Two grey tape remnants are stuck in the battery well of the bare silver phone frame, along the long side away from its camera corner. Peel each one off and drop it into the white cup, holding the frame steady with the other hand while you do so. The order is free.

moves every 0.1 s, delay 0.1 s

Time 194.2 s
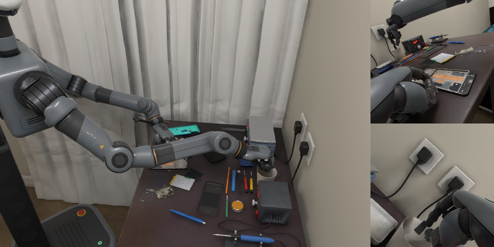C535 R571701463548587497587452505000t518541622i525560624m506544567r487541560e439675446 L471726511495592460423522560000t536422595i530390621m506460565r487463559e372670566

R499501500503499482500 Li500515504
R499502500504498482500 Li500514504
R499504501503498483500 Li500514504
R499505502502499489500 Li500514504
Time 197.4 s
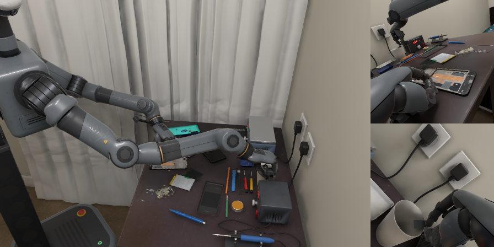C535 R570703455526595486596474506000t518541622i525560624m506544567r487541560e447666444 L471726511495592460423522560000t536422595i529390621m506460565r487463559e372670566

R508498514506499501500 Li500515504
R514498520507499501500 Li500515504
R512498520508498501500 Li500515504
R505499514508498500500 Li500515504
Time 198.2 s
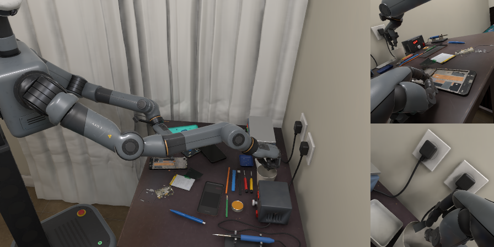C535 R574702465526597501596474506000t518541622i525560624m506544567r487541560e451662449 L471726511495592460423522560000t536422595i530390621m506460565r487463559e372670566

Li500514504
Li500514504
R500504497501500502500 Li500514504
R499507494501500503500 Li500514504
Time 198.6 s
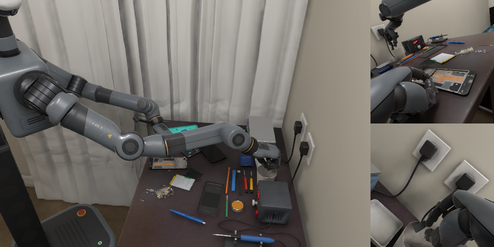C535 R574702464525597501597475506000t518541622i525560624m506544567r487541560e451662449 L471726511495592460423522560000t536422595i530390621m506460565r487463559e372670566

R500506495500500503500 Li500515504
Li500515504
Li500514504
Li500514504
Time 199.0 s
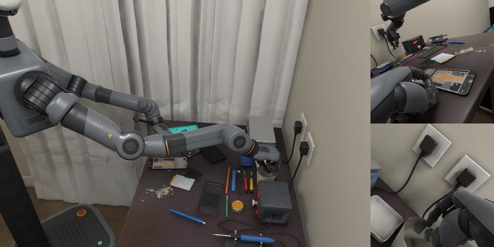C535 R574703463522597502597478506000t518541622i525560624m506544567r487541560e451661449 L471726511495592460423522560000t536422595i530390621m506460565r487463559e372670566

Li500514504
Rt504496502 Li500514504
Rt505489501 Li500514504
Rt506490501 Li500514504
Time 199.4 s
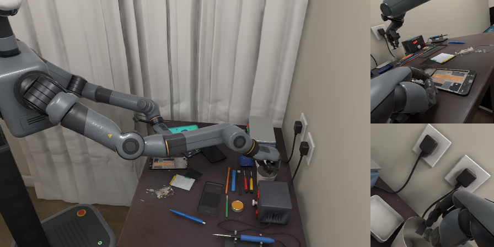C535 R574703463522597502597478506000t521537623i525560624m506544567r487541560e451661449 L471726511495592460423522560000t536422595i530390621m506460565r487463559e372670566

Rt506491500 Li500514504
Rt507494500 Li500514504
Li500514504
Li500514504
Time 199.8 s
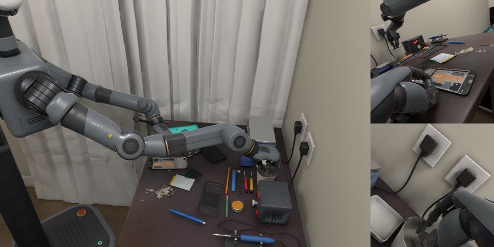C535 R574703463522597502597478506008t528528623i525560624m506544567r487541560e451661449 L471726511495592460423522560000t536422595i530390621m506460565r487463559e372670566

Li500514504
Li500514504
Li500514504
Li500514504
Li500514504
Li500514504
Ri500496500 Li500514504
Ri499492497 Li500514504
Li500514504
Ri499492497 Li500514504
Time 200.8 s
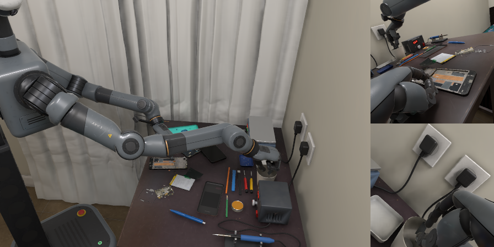C535 R574703463522597502597478506005t529528623i524555623m506544567r487541560e451661449 L471726511495592460423522560000t536422595i530390621m506460565r487463559e372670566

Ri499493497 Li500514504
Ri499493497 Li500514504
Ri500495497 Li500514504
Ri500496498 Li500514504
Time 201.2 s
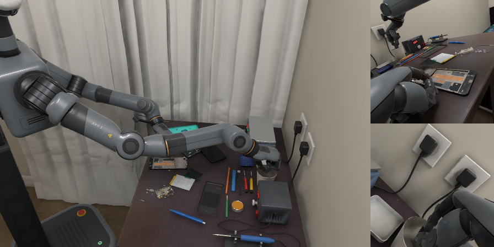C535 R574703463522597502597478506001t529527623i524546619m506544567r487541560e451661449 L471726511495592460423522560000t536422595i530390621m506460565r487463559e372670566

Ri500497498 Li500514504
Ri500498498 Li500514504
Li500514504
Ri500499498 Li500514504
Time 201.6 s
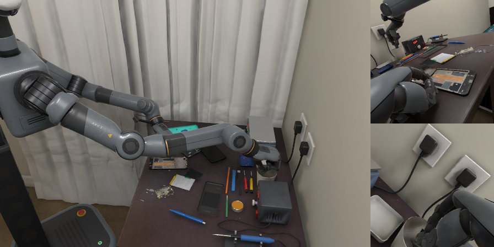C535 R574703463522597502597478506000t529527623i523543617m506544567r487541560e451661449 L471726511495592460423522560000t536422595i530390621m506460565r487463559e372670566

Ri500498498 Li500514504
Ri500498498 Li500514504
Ri500498498 Li500514504
Ri500498498 Li500514504
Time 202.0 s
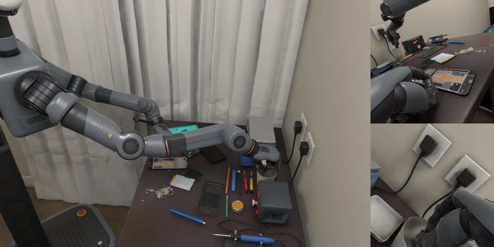C535 R574703463522597502597478506000t529527623i523541614m506544567r487541560e451661449 L471726511495592460423522560000t536422595i530390621m506460565r487463559e372670566

Ri500498498 Li500514504
Ri500498498 Li500514504
Ri500498498 Li500514504
Ri500499498 Li500514504
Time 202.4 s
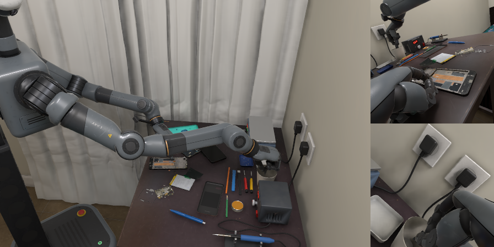C535 R574703463522597502597478506000t529527623i523539612m506544567r487541560e451661449 L471726511495592460423522560000t536422595i530390621m506460565r487463559e372670566

Li500514504
Li500514504
Ri500500498 Li500514504
Ri500499498 Li500514504
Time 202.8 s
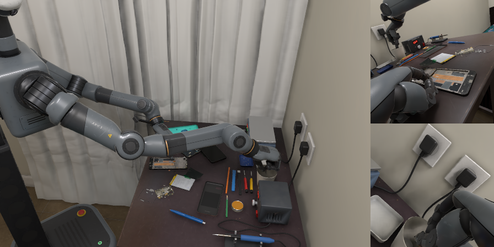C535 R574703463522597502597478506000t529527623i523538611m506544567r487541560e451661449 L471726511495592460423522560000t536422595i530390621m506460565r487463559e372670566

Ri500498497 Li500514504
Ri500496496 Li500514504
Ri500495495 Li500514504
Ri500495495 Li500514504
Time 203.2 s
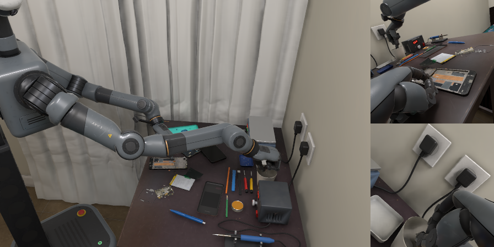C535 R574703463522597502597478506000t529526623i523536607m506544567r487541560e451661449 L471726511495592460423522560000t536422595i530390621m506460565r487463559e372670566

Rt501502500i500497496 Li500514504
Rt501503500i500500498 Li500514504
Li500514504
Rt500503499i500500498 Li500514504
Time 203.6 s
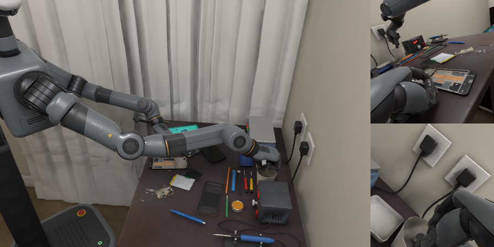C535 R574703463522597502597478506000t530527624i523534604m506544567r487541560e451661449 L471726511495592460423522560000t536422595i530390621m506460565r487463559e372670566

Rt499500500 Li500514504
Rt500499500i500499498 Li500514504
Rt500500499i500499498 Li500514504
Rt500501500i500499498 Li500514504
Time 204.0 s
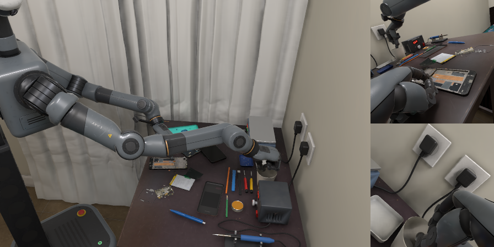C535 R574703463522597502597478506000t530527624i523534602m506544567r487541560e451661449 L471726511495592460423522560000t536422595i530390621m506460565r487463559e372670566

Rt500502499 Li500514504
Rt500503499 Li500514504
Rt500502499 Li500514504
Rt500502499 Li500514504
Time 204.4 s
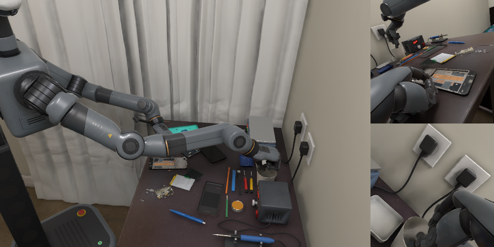C535 R574703463522597502597478506000t530529623i523534600m506544567r487541560e451661449 L471726511495592460423522560000t536422595i530390621m506460565r487463559e372670566

Rt500502500 Li500514504
R500500500t487487501i501516516m500500508r500499507 Li500514504
R495493502500501501500t487490501i503536524 Li500514504
R488485504501502502500t489491501i503534521m500500506 Li500513504
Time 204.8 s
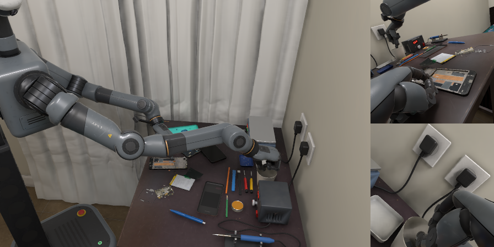C535 R573703463522598501597478506002t524524623i523541610m506543571r487540563e451662448 L471726511495592460423522560000t536422595i530390621m506460565r487463559e372670566

R475484507501503503500t496501500 Li500513504
R463488509500504504500t499502500 Li500514504
R454495512500504505500 Li500514504
R450499513501504505500t500497500i500497500 Li500514504
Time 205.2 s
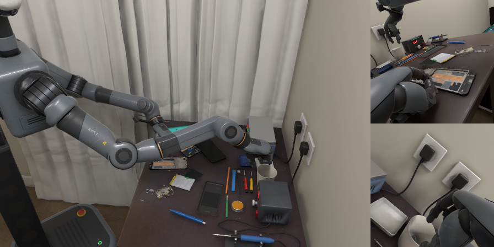C535 R560696466519598501598481501019t517521624i526570625m506544575r487540567e441672443 L471726511495592460423522560000t536422595i530390621m506460565r487463559e372670566

R448503513501504505500t500504499i499491498m500500497r500501498 Li500514504
R447505513500504505500t500502500i500501500m500501500r500501500 Li500514504
R447507514500505506500m500500501 Li500514504
R447509514501505506500r500500501 Li500514504
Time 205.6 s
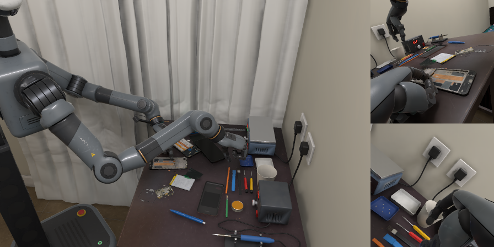C535 R537696472513599501599487494015t517523623i525566624m506544574r487541566e427683441 L471726511495592460423522560000t536422595i530390621m506460565r487463559e372670566

R448511514501504506500 Li500514504
R448512514500504506500 Li500514504
R448512514500504506500 Li500514504
R448513514500504506500 Li500514504
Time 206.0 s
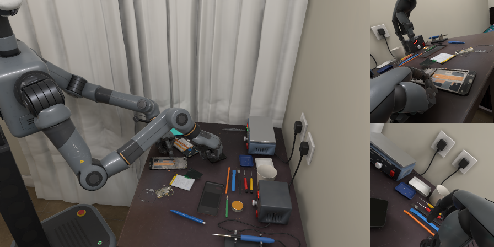C535 R514700478507600502599494487018t517523624i526570625m506544575r487541567e412689441 L471726511495592460423522560000t536422595i530390621m506460565r487463559e372670566

R448515514500505506500 Li500514504
R448515514501505506500e468505493 Li500514504
R449517513501504505500e471502485 Li500514504
R450519512500504505500e471501487 Li500514504
